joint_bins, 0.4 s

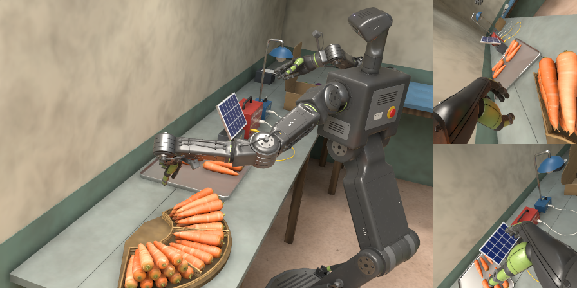R joints 82 33 -62 138 -133 91 -30, 416 10 388, 30 82 -49, 86 -45 -24, 96, tips 15 -12 123, 21 106 124, 4 106 125, -13 107 122, -28 104 102. L joints -26 68 46 52 110 -94 -113, 272 669 137, 29 3 -96, -50 86 -12, 34, tips 15 -22 124, 24 -71 126, 6 -71 125, -10 -40 66, -21 -39 59. Torso joints 462. Base. Camera -882 1528 915, 67 -62 -41, -64 -76 9

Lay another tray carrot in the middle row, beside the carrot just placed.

128 128 128 128 128 128 128 255 128 128 128 128 128 128 128 128 128 128 128 128 128 128 128 221 138 22 117 146 148 141 90 128 128 128 128 128 128 128 128 128 128 128 128 128 128 128 128 128 128 128
